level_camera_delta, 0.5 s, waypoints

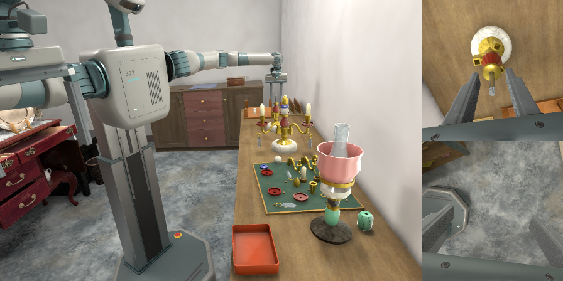R -297 152 392, 0 100 0, -61 0 -79, 128. L 386 395 1605, 3 99 12, -98 0 21, 43. Base. Camera 594, -3 37 93, 100 9 0

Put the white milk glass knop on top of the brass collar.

R500500500500500500500 L530420413500488501505 B500500500
